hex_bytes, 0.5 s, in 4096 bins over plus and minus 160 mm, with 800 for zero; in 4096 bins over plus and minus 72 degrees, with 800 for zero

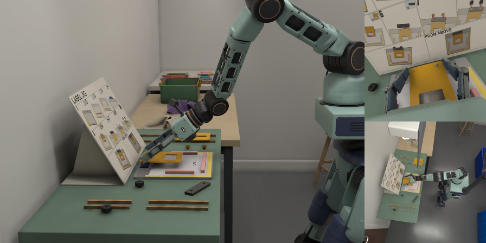R -123 469 1565, -80 60 7, 8 0 100, 104. Base. Camera 514, 0 23 97, 100 2 0

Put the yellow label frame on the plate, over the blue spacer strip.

8037EC80380080080050C800800800
